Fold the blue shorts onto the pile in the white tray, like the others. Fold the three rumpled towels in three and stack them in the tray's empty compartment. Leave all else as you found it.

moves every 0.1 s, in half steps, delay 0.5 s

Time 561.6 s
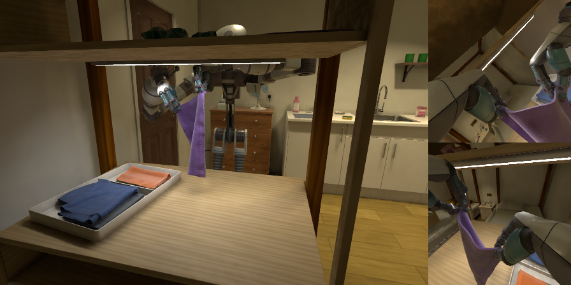C516 R453539548549586483478493403000t522546654i529566655m505561655e391561668 L483517531487587452562545564000t521454654i531439655m506441654e621486592

R483460502496500531500 L501502504514498498500
R481462503497502532500 L501502504514498498500
R480462502499502531500 L500500503514498498500
R480464502497500530500 L500502503517498498500
R483466502497500530500 L498502504514498498500e492488500
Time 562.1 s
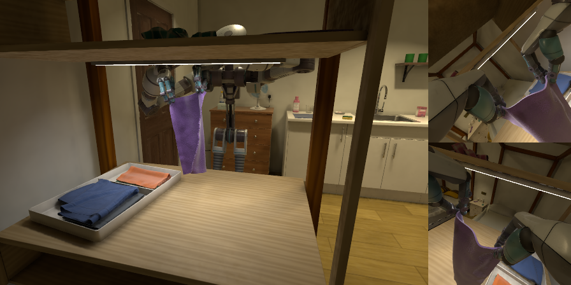C516 R446529549522595480481484403000t522546654i529567655m505561655e387549663 L483517532490592463562535570000t521454654i531439655m506441654e619483592

R489478502498500518500 L500500503509500498500
R496490501498500507500
hold
hold
hold
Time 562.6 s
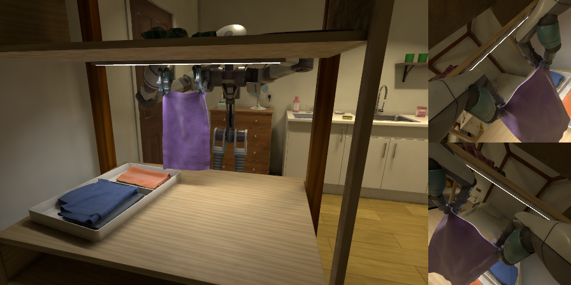C516 R440520549495597478485477404000t522547654i529567655m505560654e386538659 L483518534492597476561524575000t521454654i531439655m506441654e617482592

hold
hold
hold
L500500500
hold
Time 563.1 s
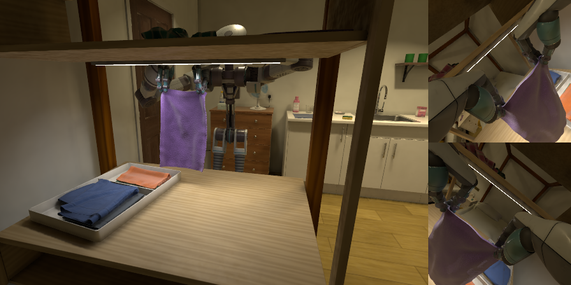C516 R439519549492597477486476404000t522547654i529567655m505560654e385537659 L484518534493597477562522575000t521454654i531439655m506441653e617481592

hold
hold
hold
hold
hold
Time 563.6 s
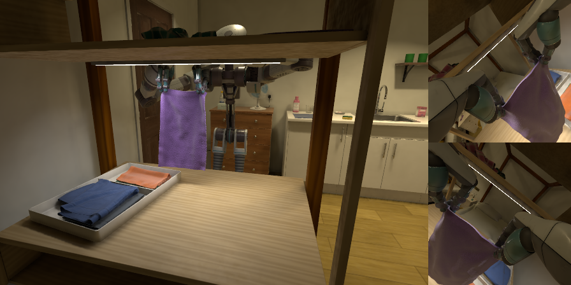C516 R439519549492597477486476404000t522547654i529567655m505560654e385537659 L484518534493597477562522575000t521454654i531439655m506441653e617481592

hold
hold
hold
hold
hold
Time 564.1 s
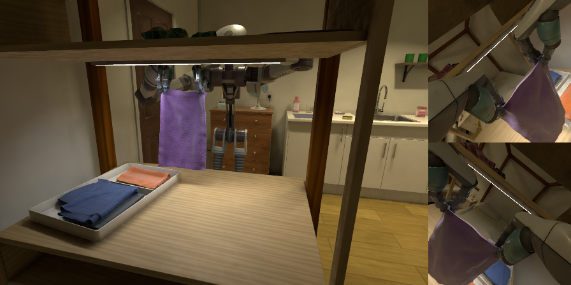C516 R439519549492597477486476404000t522547654i529567655m505560654e385537659 L484518534493597477562522575000t521454654i531439655m506441653e617481592

hold
hold
hold
hold
hold
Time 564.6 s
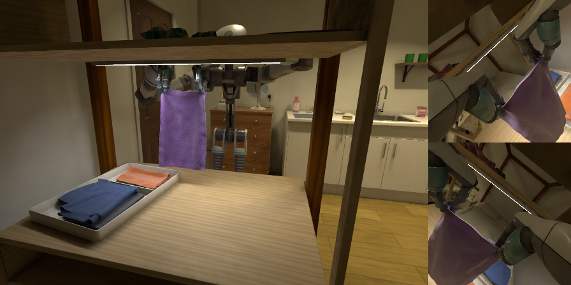C516 R439519549492597477486476404000t522547654i529567655m505560654e385537659 L484518534493597477562522575000t521454654i531439655m506441653e617481592

hold
hold
hold
hold
hold
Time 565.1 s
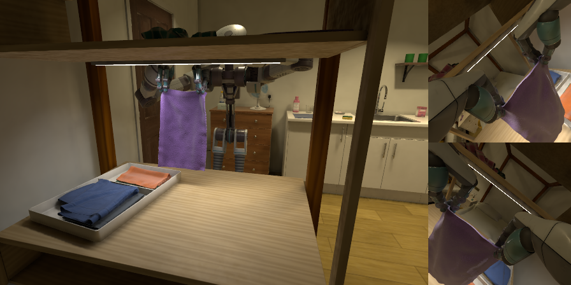C516 R439519549492597477486476404000t522547654i529567655m505560654e385537659 L484518534493597477562522575000t521454654i531439655m506441653e617481592

hold
hold
hold
hold
hold
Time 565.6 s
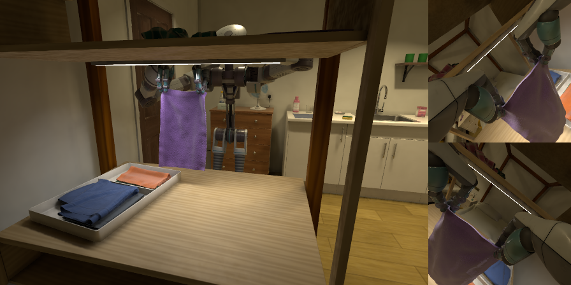C516 R439519549492597477486476404000t522547654i529567655m505560654e385537659 L484518534493597477562522575000t521454654i531439655m506441653e617481592

hold
hold
R484500512500502500500 L481500512
R466500526 L465500524
R452500533500502500500 L453500532501500501500
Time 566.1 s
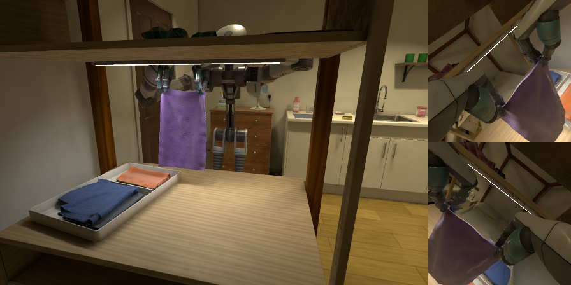C516 R439519549492597477486476404000t522547654i529567655m505560654e385537659 L484518534493597477562522575000t521454654i531439655m506441653e617481592

R450498535 L451498532
R455498534501502499500 L452498531e463488493
R461500531503504500500 L456500529e462486494
R459500529 L459500527e462490494
R458500531500502500500 L458500528e461494493
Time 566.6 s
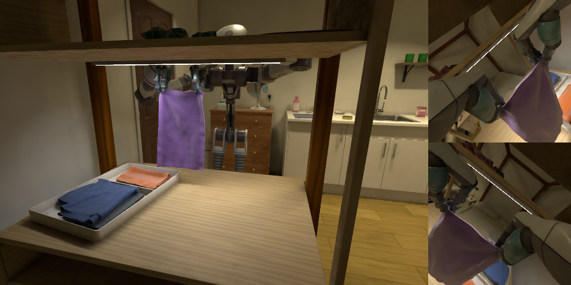C516 R435519553492597477485476404000t522547654i529567655m505560654e383537662 L479518537492597477562523575000t521454654i531439655m506441653e614481591

R456500532500502500500 L456500529e461494493
R455500534501502499500 L453498532e462494494
R455498531501502499500 L455498531e461492496
R458500531 L456498529501502501500e459492497
R458500531500502500500 L456502529
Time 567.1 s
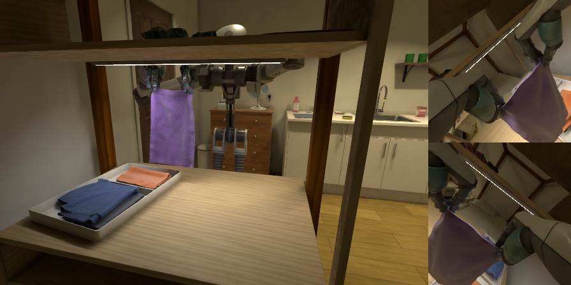C516 R422518562492597478483477404000t522547654i529567655m505560654e375537675 L466518545492597478561522576000t521454654i531439655m506441653e602478588

R456498532500504500500 L456498527
R456500532 L455500528
R458500531501502499500 L456500529
R455498531 L456500529e456490500
R456500532501504501500 L456498529e455488501
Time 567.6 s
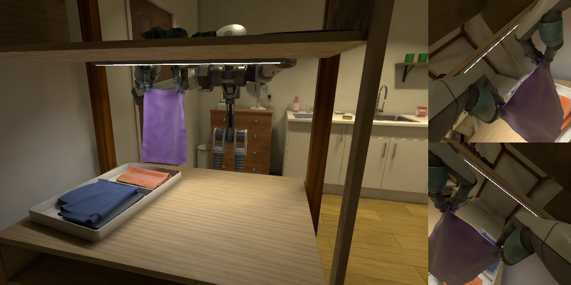C516 R411518570492597478481477405000t522547654i529567655m505560654e369536687 L455518553491597478562522575000t521454654i531439655m506441653e592477587

R456500532e482482552 L456498529e455492501
R462498530500502500500 L458498528503500500500e457494501
R474498519 L475500517
L491502505500500500500
hold
